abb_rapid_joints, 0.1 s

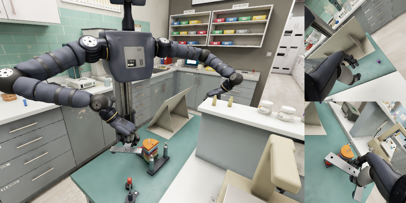R joints 45 68 -79 128 47 -40 16, 381 -181 145, 0 0 -100, 63 78 0, 24, tips 15 26 124, 23 66 125, 7 66 125, -10 42 56, -22 42 51. L joints 59 72 -79 88 106 -100 -140, 360 439 171, 0 -1 -100, 90 44 0, 23, tips 15 -28 124, 24 -66 126, 6 -66 125, -10 -40 66, -21 -39 59. Torso joints 905. Base. Camera 867 -377 566, -77 51 -39, 55 84 1
T_ROB_R: MoveAbsJ [44.7,68.5,-79.1,127.5,47.1,-39.6,16.4], vmax, fine, tool0;
T_ROB_R: g_MoveTo 24.4;
T_ROB_R: Set_thumb [15.1,26.3,124.3];
T_ROB_R: Set_index [23.1,65.7,125.1];
T_ROB_R: Set_middle [6.7,65.8,125.2];
T_ROB_R: Set_ring [-10.3,41.9,56.1];
T_ROB_R: Set_little [-21.9,41.8,50.9];
T_ROB_L: MoveAbsJ [58.9,72.5,-78.5,87.8,105.5,-99.7,-140.4], vmax, fine, tool0;
T_ROB_L: g_MoveTo 23.2;
T_ROB_L: Set_thumb [15.3,-27.8,124.1];
T_ROB_L: Set_index [23.6,-66.3,125.8];
T_ROB_L: Set_middle [6.1,-65.8,125.2];
T_ROB_L: Set_ring [-9.9,-40.4,66.1];
T_ROB_L: Set_little [-21.1,-39.2,59.4];
Set_torso [904.8];
Set_base [0.0,0.0,0.0];

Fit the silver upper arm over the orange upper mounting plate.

T_ROB_R: MoveAbsJ [54.2,61.0,-83.3,121.2,69.7,-41.8,-12.5], vmax, fine, tool0;
T_ROB_R: g_MoveTo 9.4;
T_ROB_R: Set_thumb [17.2,48.7,117.4];
T_ROB_R: Set_index [22.2,55.0,122.1];
T_ROB_R: Set_middle [5.7,55.6,121.3];
T_ROB_R: Set_ring [-10.5,42.1,56.0];
T_ROB_R: Set_little [-21.4,41.3,51.1];
T_ROB_L: MoveAbsJ [58.9,72.4,-78.5,87.6,105.5,-99.7,-140.6], vmax, fine, tool0;
T_ROB_L: Set_thumb [15.4,-27.6,124.1];
T_ROB_L: Set_middle [6.1,-66.0,125.2];
T_ROB_L: Set_ring [-10.0,-40.6,66.0];
T_ROB_L: Set_little [-21.4,-39.1,58.9];
